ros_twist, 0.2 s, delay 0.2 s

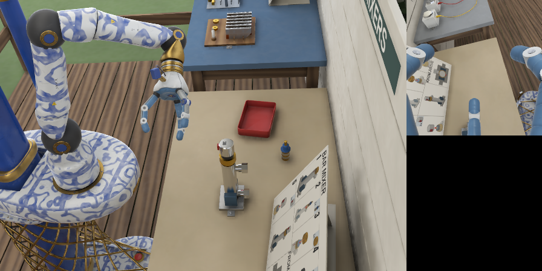R 409 -13 424, 16 -86 -48, -76 21 -62, 104, tips 0 -63 147, 51 29 147, -51 29 147. Base. Camera 800 -828 1227, -26 68 -68, 96 25 -11

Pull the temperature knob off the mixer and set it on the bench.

twist: {linear: {x: 0.061, y: 0.076, z: -0.030}, angular: {x: 0.57, y: -0.95, z: -1.33}}
gripper: {position: 0.081}
thumb: {thumb_x: 0.000, thumb_y: 0.024, thumb_z: 0.000}
index: {index_x: -0.001, index_y: 0.005, index_z: 0.000}
middle: {middle_x: 0.001, middle_y: 0.005, middle_z: 0.000}
cmd_vel: {linear: {x: 0.000, y: 0.000}, angular: {z: 0.00}}
